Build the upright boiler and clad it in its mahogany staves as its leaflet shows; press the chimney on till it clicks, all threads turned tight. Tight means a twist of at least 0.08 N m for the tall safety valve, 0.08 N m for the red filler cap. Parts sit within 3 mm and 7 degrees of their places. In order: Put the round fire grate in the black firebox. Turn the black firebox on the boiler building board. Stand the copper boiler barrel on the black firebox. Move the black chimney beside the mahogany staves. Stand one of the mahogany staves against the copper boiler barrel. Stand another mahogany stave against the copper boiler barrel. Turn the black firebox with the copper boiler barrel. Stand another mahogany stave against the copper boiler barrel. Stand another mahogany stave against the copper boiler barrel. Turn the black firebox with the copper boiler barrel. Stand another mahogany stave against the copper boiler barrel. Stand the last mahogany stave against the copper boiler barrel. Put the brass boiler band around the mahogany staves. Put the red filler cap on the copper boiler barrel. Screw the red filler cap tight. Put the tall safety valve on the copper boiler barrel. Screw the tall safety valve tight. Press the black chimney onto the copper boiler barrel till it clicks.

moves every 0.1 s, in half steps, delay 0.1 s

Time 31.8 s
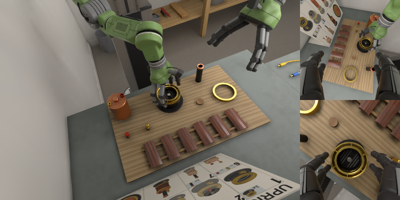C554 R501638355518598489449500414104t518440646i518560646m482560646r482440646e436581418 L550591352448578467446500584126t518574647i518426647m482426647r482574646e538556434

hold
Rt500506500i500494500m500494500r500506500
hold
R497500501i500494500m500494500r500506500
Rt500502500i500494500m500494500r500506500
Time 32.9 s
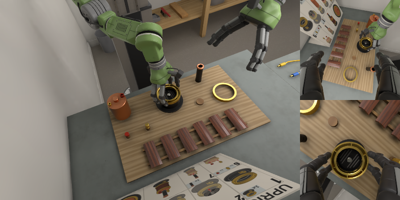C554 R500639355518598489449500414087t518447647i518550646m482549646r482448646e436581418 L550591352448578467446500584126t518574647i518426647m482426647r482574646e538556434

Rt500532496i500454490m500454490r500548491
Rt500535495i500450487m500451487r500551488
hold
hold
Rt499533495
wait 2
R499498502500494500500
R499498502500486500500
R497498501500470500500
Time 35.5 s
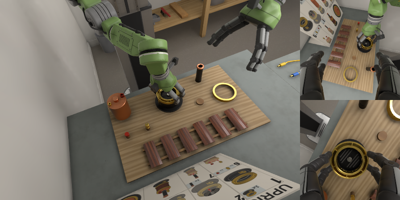C554 R500639355513598516579500438084t520449646i518549646m482547646r482450646e444579405 L550591352448578467446500584126t518574647i518426647m482426647r482574646e538557434

Ri502451488m502453488r502549489
Rt499525498i501462493m501463493r501538494
Rt499509500i500486500m500487500r500513500
Rt500499500i500501500m500501500r500499500
Rt500499500i500501500m500501500r500499500
Rt500499500i500502500m500502500r500499500
Rt500498500i500502500m500502500r500499500
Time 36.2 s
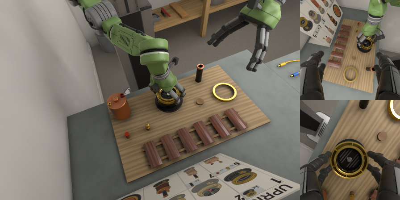C554 R501639355512598516580500439089t520446646i518551646m482550646r482446646e444579405 L550591352448578467446500584126t518574647i518426647m482426647r482574646e538557434

Rt499495500i500505500m500507500r500496500
Rt498494500i500506500m500508500r500493500
Rt498497500m500506500r500495500
Rt499500500r500499500
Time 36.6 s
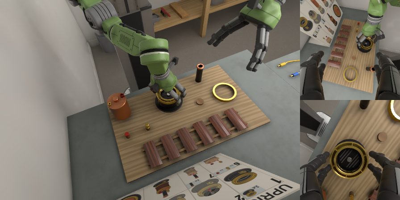C554 R501639355512598517580500440100t519442647i518557646m482557646r482441646e444579405 L550591352448578467446500584126t518574647i518426647m482426647r482574646e538557434

Rr500502500
Rt500501500
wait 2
R497492501t500505500i500495500m500495500r500505500
R497484501
R493468501501500498500
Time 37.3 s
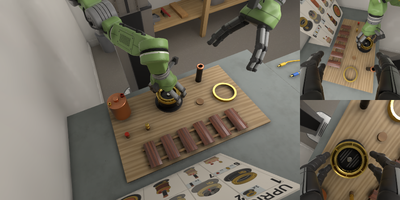C554 R501637355512598517580500440093t519446646i518554646m482554646r482446646e444579405 L550591352448578467446500584126t518574647i518426647m482426647r482574646e538557434

R486452498t500505501i500491501m500491501r500510501
R468436494506498496500t500512500i500481500m500481500r500520500
R449428488511496494500t500517500i500474499m500474499r500526499
R426430481515494491500t500496500i500506500m500507500r500493500
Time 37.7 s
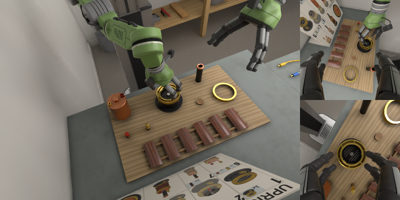C554 R495626353515597520581500441064t519458647i518537647m482537647r482463646e441573404 L550591352448578467446500584126t518574647i518426647m482426647r482574646e538557434

R407438475517494490500t500490500i500515500
R391452471522492489500m500518500
R383466470522492487500
R381484469522492487500
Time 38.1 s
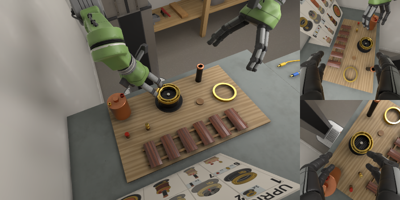C554 R478616349521593531583500444086t519448647i518551647m482551647r482449647e436567401 L550591352448578467446500584126t518574647i518426647m482426647r482574646e538557434

R385500471522492487500
R396514473520492489500
R411524479517492490500
R439524486511494494500
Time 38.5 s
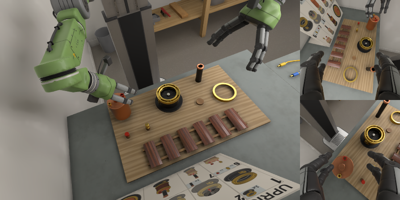C554 R456616343528585546586500449088t519448647i518552647m482552647r482448647e428559392 L550591352448578467446500584126t518574647i518426647m482426647r482574646e538557434

R462518493505498498500
R481508499502500501500 L499498504
hold
hold
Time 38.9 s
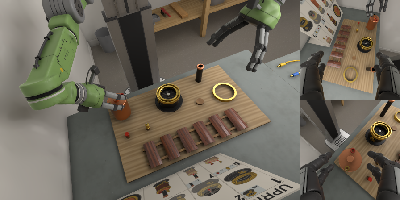C554 R448620341529582550587500450088t519448647i518552647m482552647r482448647e424559387 L550591352448578467446500584126t518574647i518426647m482426647r482574646e538557434

hold
hold
hold
R501508503
R502520505
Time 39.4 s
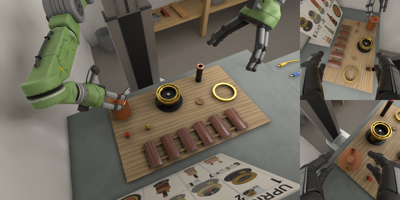C554 R449620341528582550587500450088t519448647i518552647m482552647r482448647e424559387 L550591352448578467446500584126t518574647i518426647m482426647r482574646e538557434

R503538508
R503548508
R503550508
R501540507
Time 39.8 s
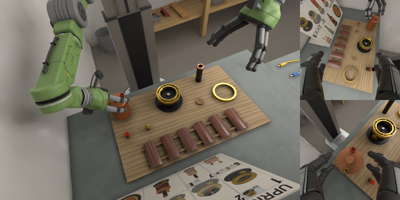C554 R449628342528582550587500450088t519448647i518552647m482552647r482448647e425566387 L550591352448578467446500584126t518574647i518426647m482426647r482574646e538557434

R502528505
R500514504
hold
R499500502
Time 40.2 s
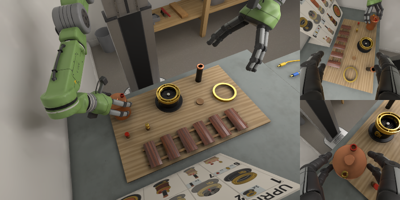C554 R450633343528582550587500450088t519448647i518552647m482552647r482448647e425570388 L550591352448578467446500584126t518574647i518426647m482426647r482574646e538557434

hold
R499498502501498498500
R499498502
R499498502500500500500
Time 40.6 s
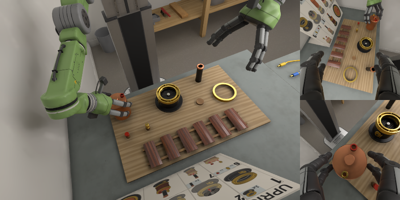C554 R450633343529582550587500451088t519448647i518552647m482552647r482448647e425569387 L550591352448578467446500584126t518574647i518426647m482426647r482574646e538557434

Rt500504500i500497500m500498500r500502500
Rt500506500i500495500m500496500r500504500
Rm500496500
Ri500495500m500496500r500504500
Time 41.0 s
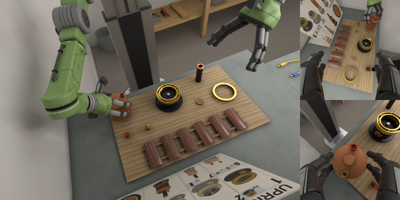C554 R450633343528582550587500451079t519453647i518548647m482549647r482451647e425569388 L550591352448578467446500584126t518574647i518426647m482426647r482574646e538557434

Ri500495500m500495500r500504500
Ri500495500r500504500
Rt500502500i500495500m500495500r500505500
Rt500503500i500495500m500495500r500505500
Rt500503500i500495500m500495500r500505500
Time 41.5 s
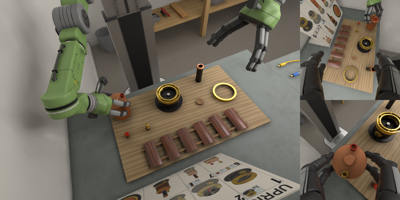C554 R450633343528582550587500451072t519455647i518542647m482544647r482456647e425569388 L550591352448578467446500584126t518574647i518426647m482426647r482574646e538557434

Rt500503500i500499500m500495500r500505500
Rt500504500m500500499r500499500
Rt500511499i500483498m500484498r500517498
Rt500523496i500465491m500466492r500534492
Rt500533491i500452483m500453484r500547484
Ri500454483
hold
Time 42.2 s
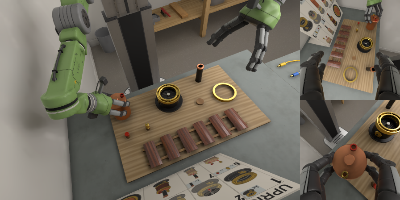C554 R450634343528582550587500451064t519459646i518539647m482540646r482460646e425570388 L550591352448578467446500584126t518574647i518426647m482426647r482574646e538557434

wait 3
R500498504
hold
hold
R501498503
hold
hold
R501492503
R501482503
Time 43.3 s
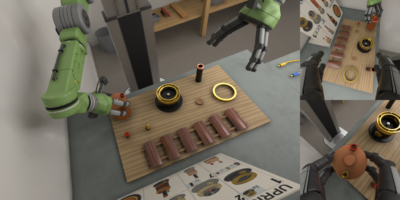C554 R450634343528582550587500450064t519460646i518539647m482540646r482460646e425569388 L550591352448578467446500584126t518574647i518426647m482426647r482574646e538557434

R499462502
R502442501500502500500t499528493i500454483
R516430498500510500500
R533426492500520500500
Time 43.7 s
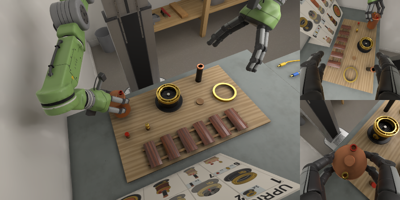C554 R451626343529582549586500449061t519462646i518539646m482539646r482460646e425562389 L550591352448579467446500584126t518574647i518426647m482426647r482574646e538557434

R559440483500536500500
R581460477500550500500
R597480474501560498500
R600486476499566497500
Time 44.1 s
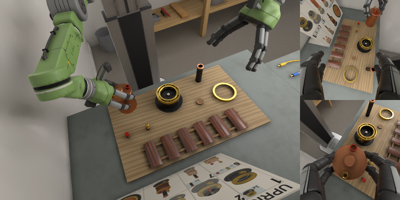C554 R464616339541582540569501428062t519461646i518539646m482539646r482460646e427560391 L550591352448578467446500584126t518574647i518426647m482426647r482574646e538557434

R589490488499568497500
R570488502498566499500
R545490512498550499500
R523492513499534497500
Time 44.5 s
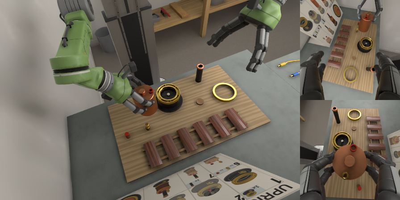C554 R482615336554582517530500405062t519461646i518539646m482539646r482460646e429565402 L550591352448578467446500584126t518574647i518426647m482426647r482574646e538557434

R512494513499526497500
R509496515501524498500
R509496515500522500500
R510496517500524500500
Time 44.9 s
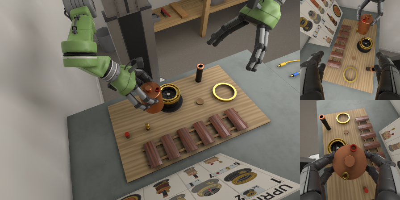C554 R485615338557582507511500401062t519461646i518539646m482539646r482460646e428567409 L550591352448578467446500584126t518574647i518426647m482426647r482574646e538557434

R517494526500540500500
R525494538500556500500
R529492546500564500500
R531492547500566500500
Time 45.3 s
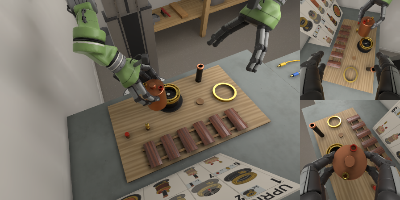C554 R489615342556582492486500401062t519461646i518539646m482539646r482460646e426569419 L550591351448578467446500584126t518574647i518426647m482426647r482574646e538557434

R531492545499568497500
R532494543499566497500
R531496541501564498500
R528498537501560498500
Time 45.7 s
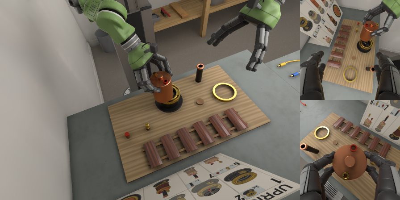C554 R496614351544582464437500422062t519461646i518539646m482539646r482460646e420571434 L550591352448578467446500584126t518574647i518426647m482426647r482574646e538557434

R522502531498550499500
R516506524498536499500
R507508514501520498500i501455483m501455484r501545485
R501506507501508498500i501455483m501455484r501545485
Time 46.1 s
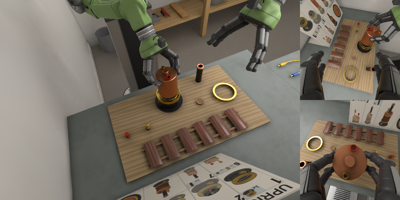C554 R500615356531582452417499444062t519461646i518539646m482539646r482460646e420571434 L550591352448578467446500584126t518574647i518426647m482426647r482574646e538557434

Ri501454483m501455484r501545485e509548493
Ri501455483m501455484r501545485e509548493
Ri501455483m501455484r501545485
Ri501455483m501455484r501545485e509536495
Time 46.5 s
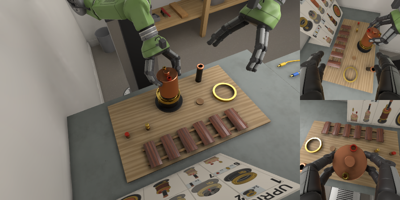C554 R500616356530582451415500448062t519461646i518539646m482539646r482460646e421573434 L550591352448578467446500584126t518574647i518426647m482426647r482574646e538557434

R499496504500500500500i501455483m501455484r502545485
Ri502455483m502455484r502545485
Ri502455483m502455484r502545485
Ri502455483m502455484r502545485
Ri502455483m502455484r502545485
Ri502455483m502455484r502545485
R497496503i502455483m502455484r502545485
R495496502i502455483m502455484r502545485
Ri502455483m502455484r502545485e507536494
